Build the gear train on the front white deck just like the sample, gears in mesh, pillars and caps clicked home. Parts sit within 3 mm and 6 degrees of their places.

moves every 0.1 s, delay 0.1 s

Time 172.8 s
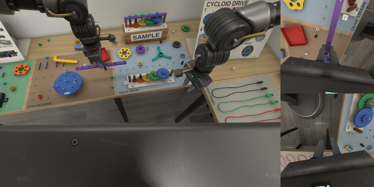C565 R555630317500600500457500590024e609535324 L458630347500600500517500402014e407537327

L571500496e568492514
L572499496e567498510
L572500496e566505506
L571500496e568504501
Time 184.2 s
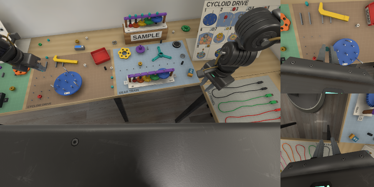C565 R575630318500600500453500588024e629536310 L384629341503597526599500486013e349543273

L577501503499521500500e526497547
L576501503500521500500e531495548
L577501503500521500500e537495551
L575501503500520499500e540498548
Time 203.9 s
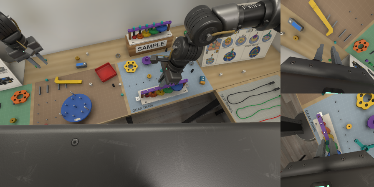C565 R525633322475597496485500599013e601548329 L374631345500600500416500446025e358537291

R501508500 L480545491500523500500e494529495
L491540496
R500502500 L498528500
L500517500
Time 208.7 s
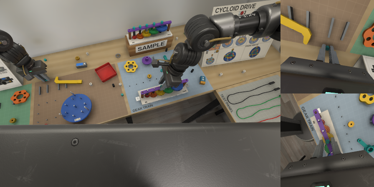C565 R526636323475597496485500599025e602551328 L367654341500600500404500471013e358550291

R531485525502490492500e507473497 L515444497500502500500
R539491533503487490500 L533445494500506500500
R542495536503485488500 L553459491500512500500e504476503
R542498536503485488500 L566477488499519500500
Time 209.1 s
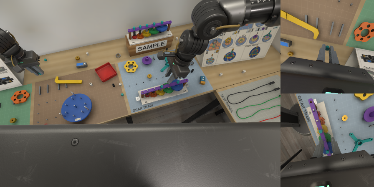C565 R538631333485599496472499596025e605541327 L375634340499600501403500475013e356539288

R537498533504487490500 L573492487498523499500
R531498528503490492500 L577499486499526499500
R523498521503493494500 L578501486499527499500
R516499514 L578500485500528499500e536494539
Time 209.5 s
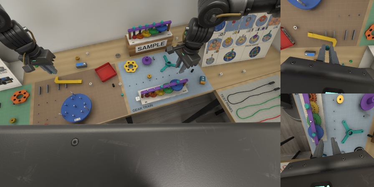C565 R550630343497600498458500591025e605537326 L398630336500600500400500500013e361536294

R510499508 L577500485499527499500
R505500504 L577500486499527500500
L577500486499527500500
L577500486500527499500
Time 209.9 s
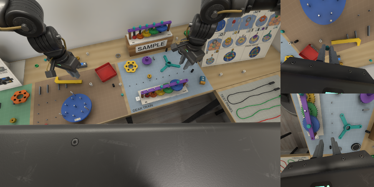C565 R554629348500600500455500589025e606537326 L430630331499600500408500539013e382535314

L576500486500526499500e565498536
L576500486500526499500e571497532
L576499486500527500500
L577500486500527500500
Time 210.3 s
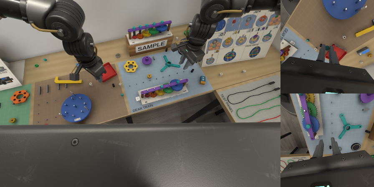C565 R554629348500600500455500589025e606537326 L459630326500600500427500568013e408534327

L576500486500527499500
L576500486500526499500
L571500487500523499500e574500502
L566500488500519500500
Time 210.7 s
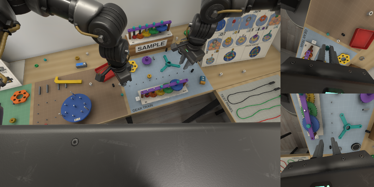C565 R554629348500600500455500589025e606537326 L484630321500600500451500587013e430535331

L555502490500513500500
L544507492500508499500
L528512495500504499500
L513513498
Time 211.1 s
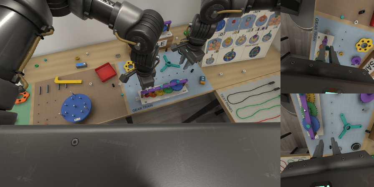C565 R554630348500600500455500589025e605537326 L506631318500600499469500595013e452536330

L504511499
L501506500
L500503500
L500501500
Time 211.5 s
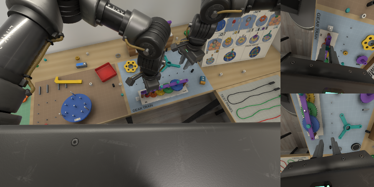C565 R554629348500600500455500589025e606537326 L510635317500600500470501595013e457539330

hold
hold
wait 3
L499501500
hold
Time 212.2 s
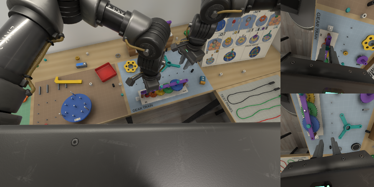C565 R554629348500600500455500589025e606537326 L510636317500600500470501595013e456540330

hold
hold
L500501500
L500503500
L500504500
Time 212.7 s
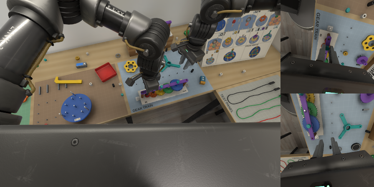C565 R554629348500600500455500589025e606537326 L509636317500600500470501595013e456540330

L500504500
L500504500
L500504500
L500504500
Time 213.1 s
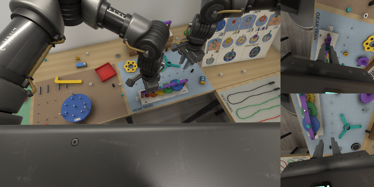C565 R554629348500600500455500589025e606537326 L510638317500600500470501595013e456541330

L499504500
L499505500
L499505500
L499506500
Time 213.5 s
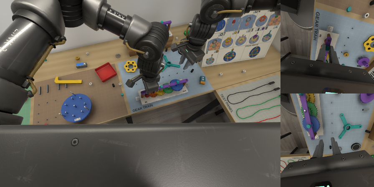C565 R554629348500600500455500589025e606537326 L510639318501600500470500595013e456542330

L499506500
L499507500
L499506500
L499504500
L499502500
L499499500
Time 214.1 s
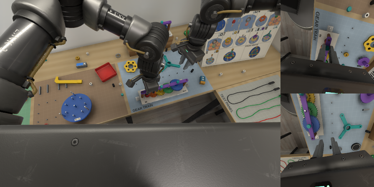C565 R554630348500600500455500589025e606537326 L510639318501600500470500595013e456542330

L499497500
hold
hold
hold
L499496500500500500513
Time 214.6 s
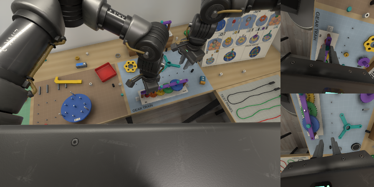C565 R554629348500600500455500589025e606537326 L509639317501600499470501595013e456542330

hold
hold
hold
R500500500 L499496500
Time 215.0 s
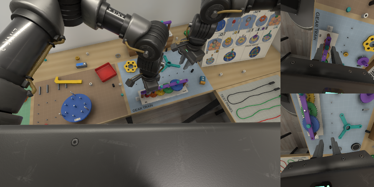C565 R554629348500600500455500589025e606537326 L509638318501600500470501595026e456542330

L498488501
L486482505500497500500
L468482512500491501500
R495499498 L449489519500479502500
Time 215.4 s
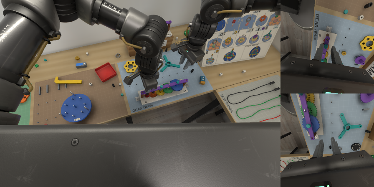C565 R554630348500600500455500589025e605537326 L504633319500600500466500594026e450537331

R486500495 L437495524499465502500
R472501491500501500500e479497509 L434499524498453502500e436500501
R459501486500504500500e464490513 L436500523497447502500e438496497
R448500482500506500500e452490515 L439500522497444503500e444490494
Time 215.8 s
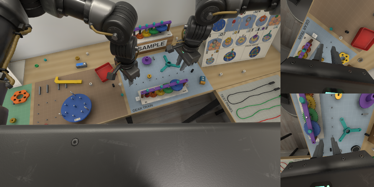C565 R546630345500600500457500590025e599536328 L481631328499600497423501563026e427536331

R443500478500508500500 L441500522497443502500e445493490
R441501478500509500500 L441500522497443502500
R441502478500510500500 L442500522497443501500
R441501479500510500500 L442500522497444500500
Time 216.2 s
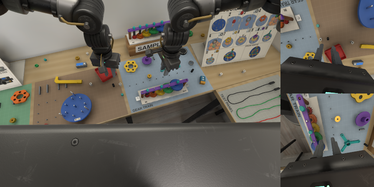C565 R527630338500600500466500594025e584535333 L462631335500600493400500503026e411535328

R440501478500510500500e440502504 L443500522497444500500
R440501478500510500500e438493500 L443500522497444499500
R440501478500510500500e437492496 L443499522497443499500
R441502479500510500500 L443500523498443498500
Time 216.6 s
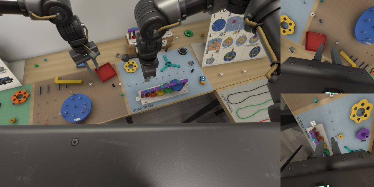C565 R502631328501600500480500598025e556535334 L437631344509599491430500428026e386539317

R441504478500510500500 L443500524499444498500
R446513480500509501500 L443500524499444498500
R454526483500508501500 L443499525500444498500e470507474
R468537488500506501500 L443500525500443498500e473505476
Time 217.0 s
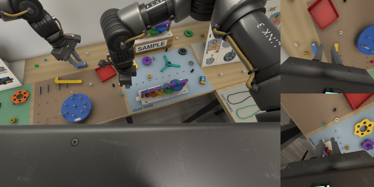C565 R482635321500600500492500600025e536541330 L416631353516599499497499400026e372543307

R482540493500504500500 L442500526501443498500
R493534498 L442500526502444498500
R498523499 L442499526502444498500
R500514500 L441499525503443498500
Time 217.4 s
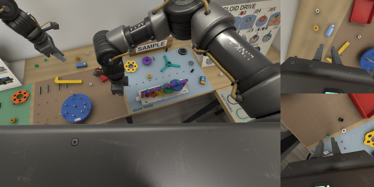C565 R476648319501600500496500600025e529551327 L394631363515598512565499424026e364545299

R501507500 L440499525503443499500
L437500525504443499500e496505495
R500501500 L437501526504444500500e503506504
L440511524503449501500e511509511
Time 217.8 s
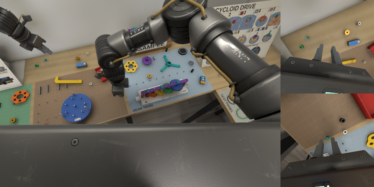C565 R476650319500600500496500600025e529552327 L370631372503597523599499488026e363548297

Re501502500 L447524521502459501500
L461536515502473501500
L477541509
L492535505501496501500
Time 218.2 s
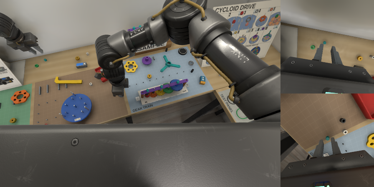C565 R476650319500600500496500600025e529553327 L353642378493597524596499529026e369556303

L500524501
L502513500
L502506500
L501503501
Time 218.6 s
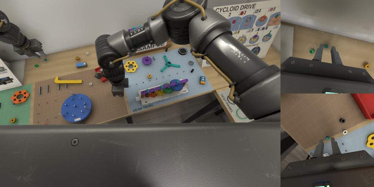C565 R476650319500600500496500600025e529553327 L353649378493597525595500530026e371560305

hold
hold
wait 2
R501500500
hold
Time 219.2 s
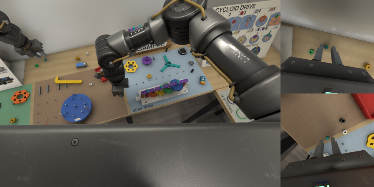C565 R476650319500600500496500600025e529553327 L353650378493597525596500529026e371561305

R502500500
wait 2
R500500500
hold
R500501500
R500507500
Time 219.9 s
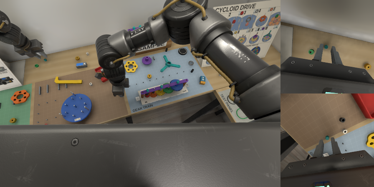C565 R477650319500600500496500600025e530553327 L353650378493597525596500529026e371561305

R499513500
R499515500
R499512500
R500508500
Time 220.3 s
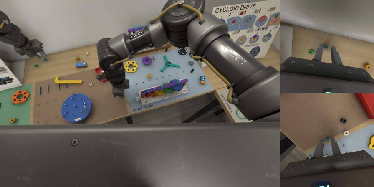C565 R476655319500600500496500600025e529557327 L353650378493597525596500529026e371561305

R501505500
hold
hold
hold
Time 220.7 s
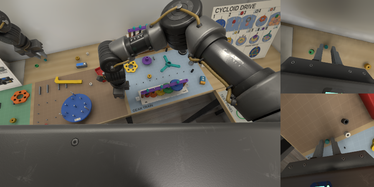C565 R477656319500600500496500600025e529558326 L353650378493597525596500529026e371561305

R500500500500500501475
hold
hold
hold
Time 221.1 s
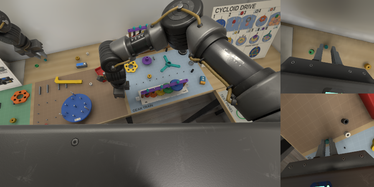C565 R477656319500600500496500600013e529558327 L353650378493597525596500529026e371561305

R500498499
R500491499
R500480500
R502463501
R505451501
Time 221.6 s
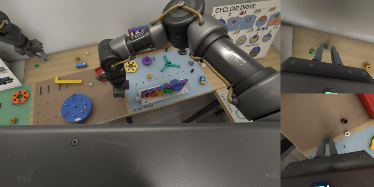C565 R477652319499600500496500600013e531553328 L353650378493597525596500529026e371561305

R517447502500498499500
R531452503500496499500e530454509
R547466505500494500500e543457510
R559482506499493500500e553468510 L501500500
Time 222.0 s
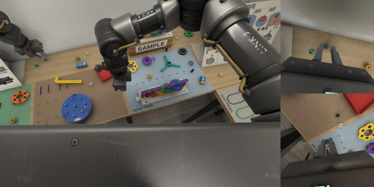C565 R482635320500600501494499600013e537542330 L353650378493597525596500529026e372561305

R565494506499492500500
R565498507499492500500
R564500506499492499500
R564500506500492499500
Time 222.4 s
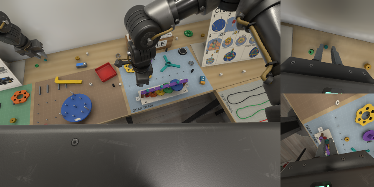C565 R504630322499600500484500599013e557533334 L353650378493597525596500529026e371561305

R562500506500492499500e560494496
R558501506500492500500e558500493
R548506505500494500500e550507493
R535511503500496500500
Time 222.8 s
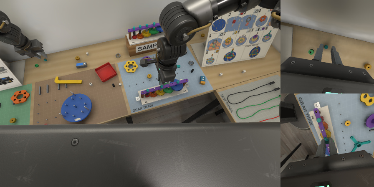C565 R530630325499600500472500596013e585533332 L353650378493597525596500529026e371561305

R520514502
R508512501
R502509500
R500505500
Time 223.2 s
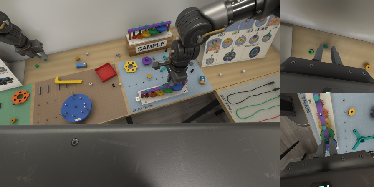C565 R537635326499600500470500595013e590537331 L353650378493597525596500529026e371561305

hold
hold
R500500500
R500500500
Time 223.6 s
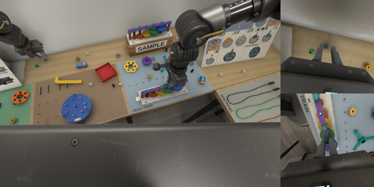C565 R537636326500600500470500595013e590538332 L353650378493597525596500529026e371561305

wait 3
R501501500
R501503500
R501504500
R500505500
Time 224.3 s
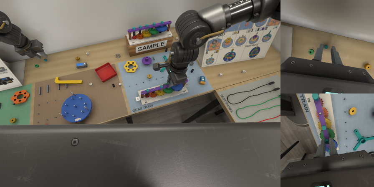C565 R537637326500600500470500595013e590539332 L353650378493597525596500529026e371561305

R500504500
R500504500
R500504500
R500505500
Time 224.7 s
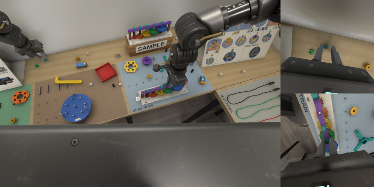C565 R537639326500600500470500595013e590540332 L353650378493597525596500529026e371561305

R500505500
R500505500
R500506500
R500506500 L500501501
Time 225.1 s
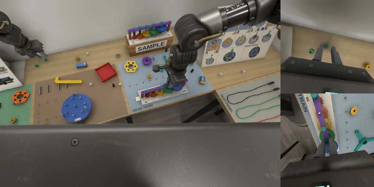C565 R537640326500600500470499595013e590541332 L353650378493597525596500529026e371561305

L499507500
L498513500
R500504500 L498514500
R500502500 L499511502
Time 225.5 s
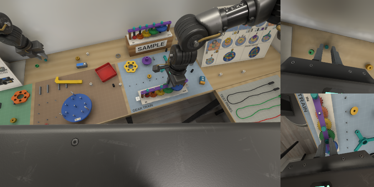C565 R537640326500600501470499595013e590541332 L353653378493597525596500529026e373563306

R500499500 L500507501
R500497500 L501505500
hold
hold
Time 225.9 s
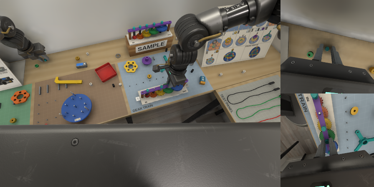C565 R537639326500600500470500595013e590541332 L353656378493597525596500529026e373565306

hold
R500497500500500500512 L500499500500500500474
hold
L500500500
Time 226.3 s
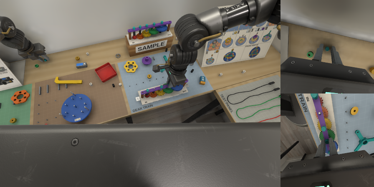C565 R537639326500600500470500595013e590541332 L353656378493597525596500529026e373565306

hold
hold
hold
R500499500 L500499500
R500492501 L500491500
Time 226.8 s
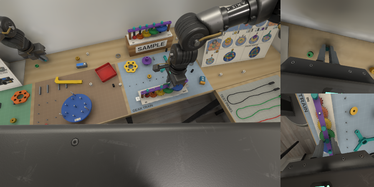C565 R537639326500600500470500595025e590540332 L352656378493597525596500529013e374565306

R500484505 L500479500
R499480520500499500500 L502461499
R498482535500498500500e497482498 L507448497
R497488550500496500500 L523444492500503500500e478465483
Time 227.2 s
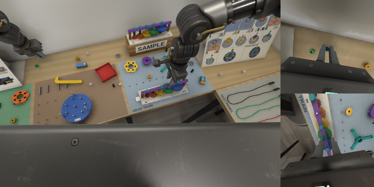C565 R537633330500600500470500595025e591537331 L353646378492597525596500529013e371561305

R496493557500495500500 L541452486499506500500e480468482
R496496559500495499500 L558469480499513500500e483479483
R496498557500496500500 L568486476499518500500e489491487
R496498549501497500500 L573496474499522499500e493498491
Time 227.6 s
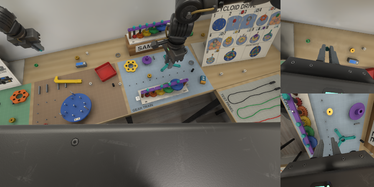C565 R535629354500600499463501593025e584532332 L372629372495596526599501516013e362548297

R497499541501497500500 L575500473499524499500e499499499
R498500528 L575502473499525499500e503500504
R499498520 L576500474500525499500
R500500509 L576501473500525499500
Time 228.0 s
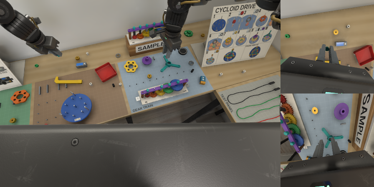C565 R534629365500600499461501592025e579532333 L396629364502597526599501489013e362548296

R500500504 L576500473499525499500
L576501473499525500500
L576501473499525500500e528502528
L576501473500525500500e532500530
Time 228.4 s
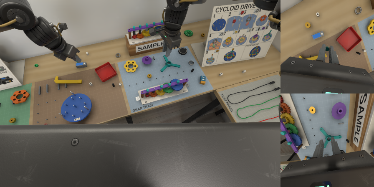C565 R534629367500600500461500592025e578533333 L428630353511597523589501455013e370549306

L575500473499525499500e537500531
L573501473499525499500e541502531
L574499473499525499500e549503532
L573500473500524500500e552503531
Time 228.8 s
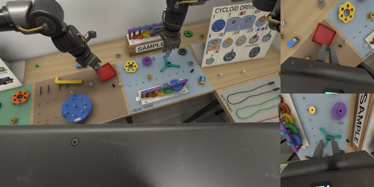C565 R534630367500600500461500592025e577533333 L452630344518597519573500431013e381550315

L574500473500524500500e559502530
L574500473500525500500e563501527
L573500472500525500500
L573499473500524499500
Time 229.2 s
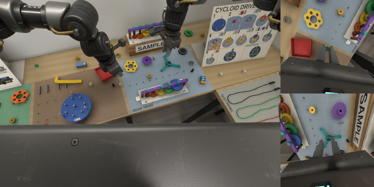C565 R534629367500600500461500592025e578533333 L483629333523597511544500410013e409549328

L571499473500522499500
L566500475500518500500
L559500477500514500500
L548505482500509500500
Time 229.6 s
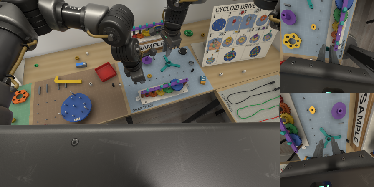C565 R534629367500600500461500592025e578533333 L506629325525597506522500402013e428551332

L535509487500505499500e537505498
L520512493
L509511497
L502509499
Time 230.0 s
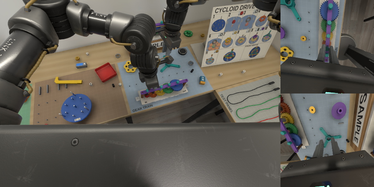C565 R534630367500600500461500592025e577533333 L518634321525597504516500401013e443553332

L500505500500500500500
hold
hold
hold
